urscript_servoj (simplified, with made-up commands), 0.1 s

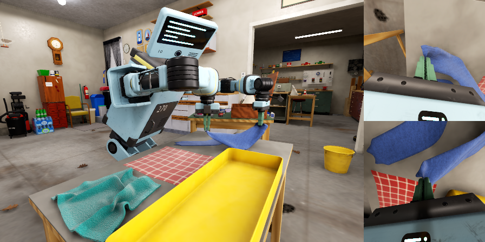R joints 130 29 -94 126 93 -86 -8, 381 -82 115, -2 0 -100, 97 26 -2, 3. L joints 124 23 -89 74 90 -91 31, 622 135 112, 0 0 -100, -33 -94 0, 3. Torso joints 294. Base. Camera 602 -883 302, -40 90 -18, 92 40 -2
right: servoj([2.2626, 0.5090, -1.6487, 2.2046, 1.6310, -1.5000, -0.1436])
right: rq_move(249)
left: servoj([2.1639, 0.3997, -1.5526, 1.2835, 1.5643, -1.5853, 0.5482])
left: rq_move(248)
set_torso([0.294])
set_base([0.000, 0.000, 0.0000])

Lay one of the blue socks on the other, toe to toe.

right: servoj([2.2644, 0.5096, -1.6479, 2.2116, 1.6301, -1.5003, -0.1369])
right: rq_move(255)
left: servoj([2.1657, 0.4042, -1.5522, 1.2954, 1.5630, -1.5848, 0.5549])
left: rq_move(255)
set_base([-0.038, -0.001, 0.0340])
